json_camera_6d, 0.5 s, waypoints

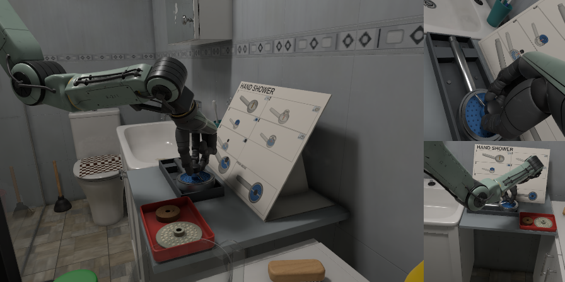R -45 64 744, 2 96 28, 46 -26 85, 22, tips 19 33 149, 31 73 150, 8 76 150, -13 49 76. Base. Camera 342, -2 -96 -28
{"arm": {"position": [-0.045, 0.064, 0.744], "rotation": [-0.889, -0.113, 0.445, 0.458, -0.260, 0.850], "gripper": 0.022, "thumb": [0.019, 0.033, 0.149], "index": [0.031, 0.073, 0.150], "middle": [0.008, 0.076, 0.150], "ring": [-0.013, 0.049, 0.076]}, "base": [0.000, 0.000, 0.000]}

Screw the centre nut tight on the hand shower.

{"arm": {"position": [-0.046, 0.065, 0.744], "rotation": [-0.353, -0.256, 0.900, 0.936, -0.114, 0.334], "gripper": 0.007, "thumb": [0.020, 0.043, 0.146], "index": [0.030, 0.068, 0.148], "middle": [0.008, 0.069, 0.148], "ring": [-0.013, 0.050, 0.070]}, "base": [0.000, 0.000, 0.000]}
